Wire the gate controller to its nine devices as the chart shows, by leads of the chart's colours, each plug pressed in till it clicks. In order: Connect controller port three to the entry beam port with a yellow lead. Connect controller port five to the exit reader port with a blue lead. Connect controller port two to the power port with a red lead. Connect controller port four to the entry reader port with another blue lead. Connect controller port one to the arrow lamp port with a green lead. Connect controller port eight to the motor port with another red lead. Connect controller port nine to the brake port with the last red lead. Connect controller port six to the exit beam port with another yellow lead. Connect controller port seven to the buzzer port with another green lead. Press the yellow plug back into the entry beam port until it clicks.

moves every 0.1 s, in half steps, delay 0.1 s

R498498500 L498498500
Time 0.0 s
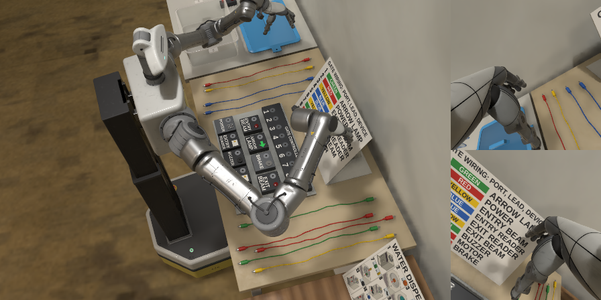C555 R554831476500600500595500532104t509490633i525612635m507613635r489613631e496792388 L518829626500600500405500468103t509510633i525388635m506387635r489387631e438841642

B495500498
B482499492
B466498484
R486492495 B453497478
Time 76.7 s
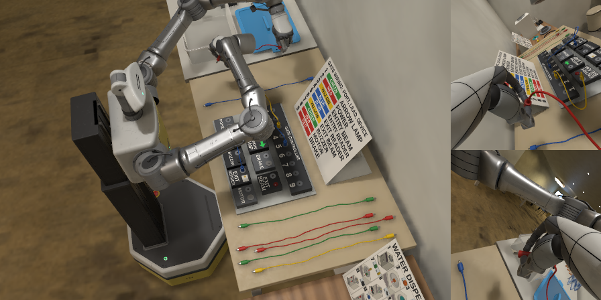C555 R454825582491595531424474560000t518539622i519563623m507549567r489546560e491794468 L518826587498600491463507593001t518462622i520437623m507452567r489453560e429792635

R501498396523480481500t503523489i504478487e522524396 L474494388489496528500t503477489e538492468
R501502396521480480500t503523489e515528397 L476496390489498528500t503477489e541498466
R502512400521482480500t503523489e511538398 L475500392489498528500t503477489e541502464
R500530408521482480500t503523489i504479487e508550403 L475508394489498528500t503478490i503520489e541506464
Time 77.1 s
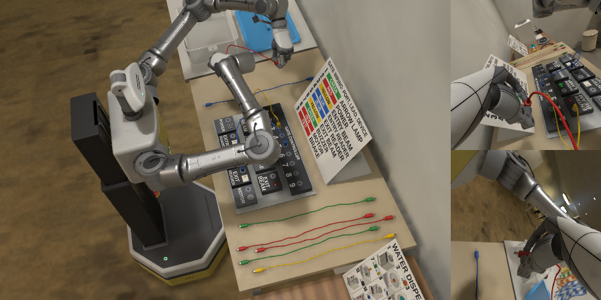C555 R456825561501589546413478544000t518539622i520563623m507549567r489546560e494798445 L512825564478596484460505591001t518462622i520437623m507452567r489453560e436790629

R500554420521480480500t503523489e505564413 L476526398489496528500t503478490e542518467
R499576442521480478500t503523489e503574433 L482556416489496528500t503477489i503521488e539534474
R500592465521482480500t503523490e503580451 L488584444489496528500t504477489e537550480
R497598485521482480500t503522490i504480488e501584467 L496604472489496528500t504477489e534566485
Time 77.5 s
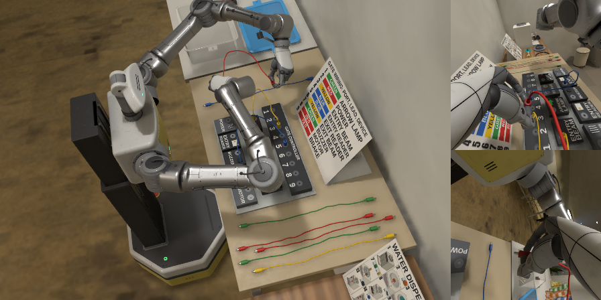C555 R456839549507579560405486529000t518539622i519563623m507549567r489546560e494811430 L508835546458588477457503590001t518462622i520437624m507452567r489453560e444796623

R495600495521482478500t503516493i503485492r500501499e499586477 L500614492489498528500t503478490i503520488e532576485
R495600497523482479500t502511496i502490495m500501499e495590478 L500616500487498528500t503484493i502515492
R497596495521484480500t502513495i502487494e492584482 L500610502490496524500t503488495i501510495m500499499e527598488
R497588495516488485500t502516494i501485492e491570488 L500602500494496519500t503486494i501512494e521598488
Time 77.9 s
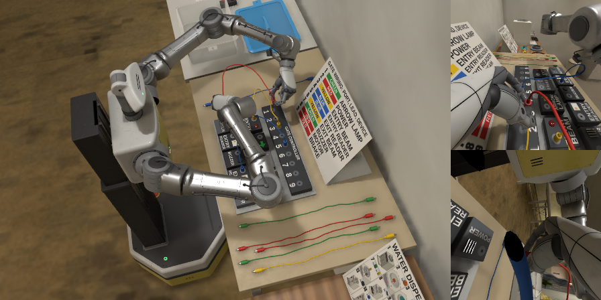C555 R456857549509569572402495517001t518539622i520563623m507549567r489547560e494825427 L508856545444577471455501589001t518462622i522437624m507452567r489453560e448807621

R497574497508494492500m500499501e494536492 L500588500495498511500i500513493e514578485
R497554497e492540498 L498564500t502490496i500510496
R497536497t503518492i504483490 L498540500500500500500t503487495i502511495m500501501
Rt503518492 L498520500i501512494
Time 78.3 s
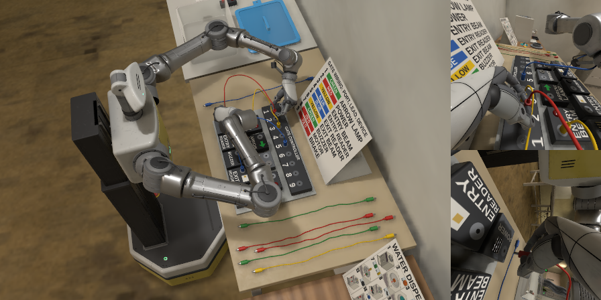C555 R456872549509564576401500512000t518539622i519563623m507548568r489547559e492838424 L508873545438572468454500589002t518462622i519437624m507451567r489453560e451824620

R498502500t502513495i502488494m500501499 L498502500t501490497i502511495
Rt502510496i502491496 Lt501490497
Lt501489497
Lt501489496
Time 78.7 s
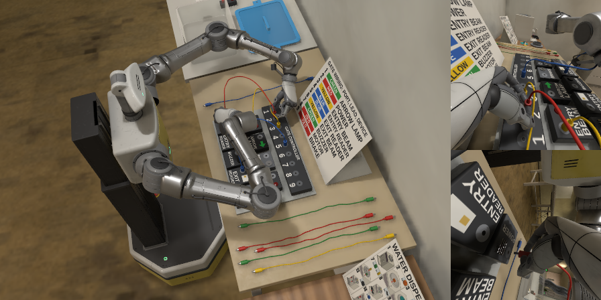C555 R456872549509564576401500513001t518539622i519564623m507549567r489547559e492838424 L508874545438572468454500589001t518462622i519437624m507452567r489453560e451825620

hold
R498498502 L498498500
L498498502
hold
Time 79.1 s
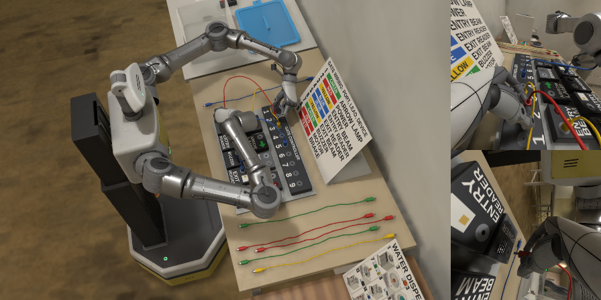C555 R456872549509564576401500513001t518539622i519564623m507549567r489547559e492838425 L508874545439572468454500589001t518462622i519437624m507452567r489453560e451824620

hold
hold
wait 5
R500506498503500503500 L500502498505500497500
R500514498506500508500 L503504497509500496500
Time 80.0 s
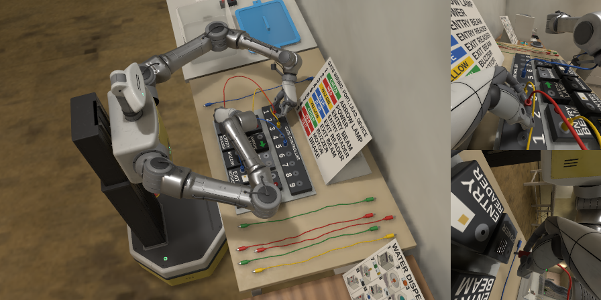C555 R456872549509564576401500513001t518539622i519564623m507549567r489547559e492838425 L508874546439572468454500589001t518462622i519437624m507452567r489453560e450824620

R500516498 L501508496
R498514498 L498510498504500499500
R496512499 L498510500
R496510501 L498508500
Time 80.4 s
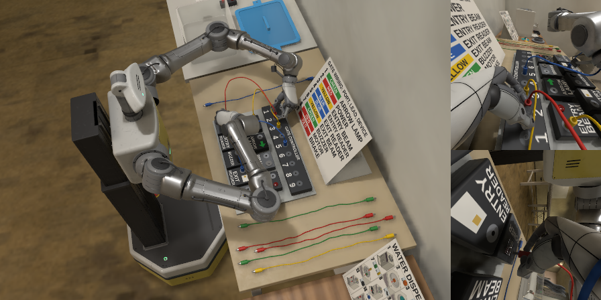C555 R457876549507563578401496513001t518539622i519564623m507549567r489547559e491843423 L508876545440575472454497589001t518462622i519437624m507452567r489453560e451824619

R498504500
Lt501488496i502513494
Rt503512495i502487494m500499501r500500501 Lt501485494i502515492
Rt502510497i501490496 Lt502483493i503517491
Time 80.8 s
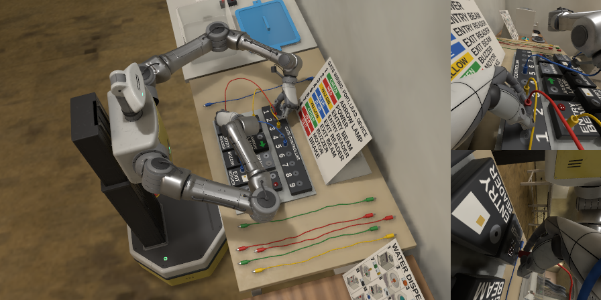C555 R456877549507563578401496513001t518539622i519564623m507549567r489547560e490843423 L508877545440575472454497589001t518462622i519438624m507452567r489453560e451824619

Rt502511496i501489495 Lt502480492i504519489
Rt503514495i502486493 Lt502478491i504521488
Rt502510496i502490495 Lt503476489i505523486
Lt503476489
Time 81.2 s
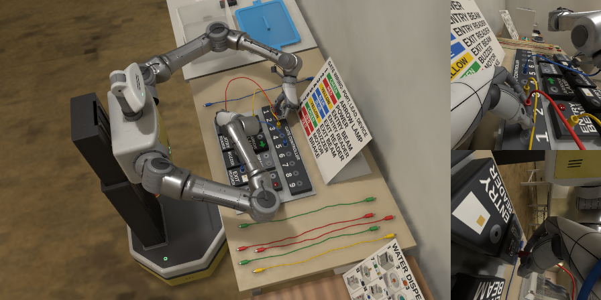C555 R456877549507563578401496513000t518539622i519564623m507548568r489547560e490843423 L508877545440575472454497589001t518462622i519438624m507452567r489453560e451825619

Lt502476489
Lt503476489
Lt503476489
R498500500 L498502500t503476489
R498506500 L498506500t503476489
R498512500 L498512500t503476489
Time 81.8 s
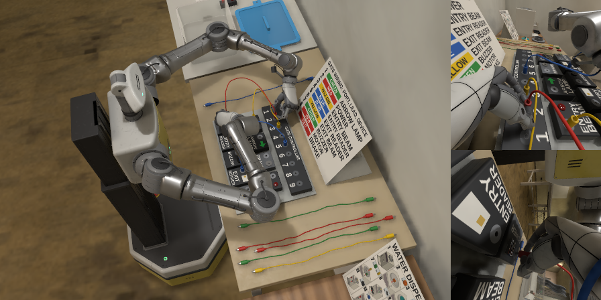C555 R456877549507563578401496513001t518539622i519564623m507548568r489547560e490844423 L508877545440575472454497589001t518462622i519438623m507452567r489453560e451825619

R498514500t502511496i502489495 L498514500t503476489
R498514500t503514495i503487493 L498516500t503476489
R498516500t503516494i503485492 L498518500t503476489
R500516502t503518493i503483491 L498518500t503476490e501506496
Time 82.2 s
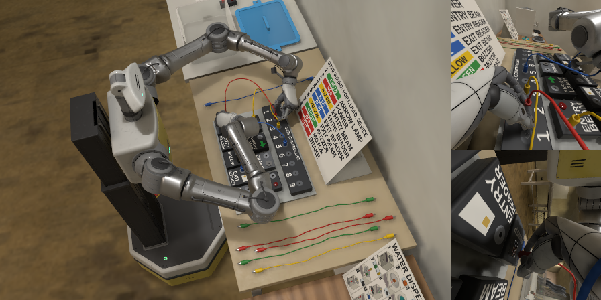C555 R456878549507562578401496513001t518539622i520563623m507548568r489547560e490845423 L508879545440575472454497589001t518462622i519438623m507452567r489453560e451826618

Rt504521492i503481490 Lt503476490
Rt504523490i504479488 Lt503476490
R498508500t504523490i504480489 L498512500t503476490
Rt504523490 Lt503476490
